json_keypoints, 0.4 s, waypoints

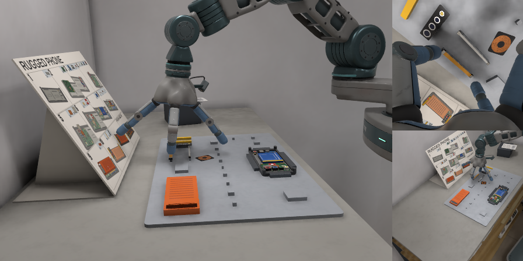R 661 77 45, 14 2 -99, -12 99 0, 78, tips 0 -49 157, 124 0 138, 0 48 157, -124 0 138. Camera 524 933 286, 9 -97 -24, -100 -8 -4
{"arm": {"points": [644.3, 74.7, 164.1, 666.6, 28.4, 45.1, 655.2, 125.9, 45.5], "thumb": [0.0, -48.6, 157.2], "index": [124.0, 0.0, 137.8], "middle": [0.0, 48.5, 157.2], "ring": [-123.9, 0.0, 138.2]}}

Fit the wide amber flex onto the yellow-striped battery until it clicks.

{"arm": {"points": [644.2, 74.9, 161.9, 666.5, 30.0, 43.0, 655.5, 124.5, 43.3], "thumb": [0.0, -46.6, 157.2], "index": [124.0, 0.0, 138.8], "middle": [0.0, 45.5, 157.2], "ring": [-124.3, 0.0, 137.8]}}
